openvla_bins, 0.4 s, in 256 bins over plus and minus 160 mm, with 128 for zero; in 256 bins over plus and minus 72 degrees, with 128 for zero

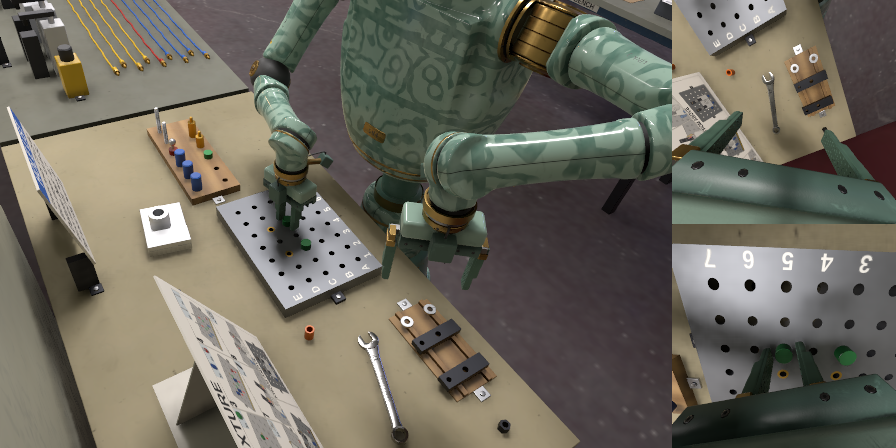R -106 -11 1120, -11 71 69, 74 52 -42, 32. L 136 76 771, -9 71 70, 99 13 -1, 110. Base. Camera 1681, 10 -71 -69

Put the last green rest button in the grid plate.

128 123 124 128 128 128 75 128 128 128 128 128 128 255 128 128 128
